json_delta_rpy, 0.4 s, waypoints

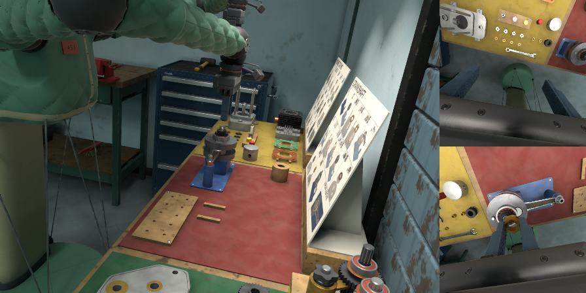R 687 -87 186, 0 0 -100, -3 -100 0, 23. L 634 227 362, 0 0 -100, 0 -100 0, 110. Base. Camera 848 -1135 475, -15 93 -35, 97 20 11

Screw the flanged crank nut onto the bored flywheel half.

{"right": {"position": {"x": -8.5, "y": 17.0, "z": -17.2}, "rotation": {"roll": 0.2, "pitch": 0.3, "yaw": 0.4}, "grip": 0.16}, "left": {"position": {"x": 0.1, "y": -0.1, "z": 0.0}, "rotation": {"roll": 0.1, "pitch": -0.1, "yaw": 0.0}}, "base": {"forward": 0.0, "left": 0.1, "turn_left": 0.0}}
